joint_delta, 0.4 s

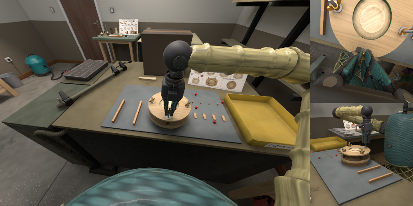R joints 109 35 98 131 -66 -93 -82, 459 -12 174, 0 1 -100, -1 -100 -1, 11. Torso joints 464. Camera 132 11 517, 72 10 -69, 13 -99 0

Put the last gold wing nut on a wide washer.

R498501496503495504501495
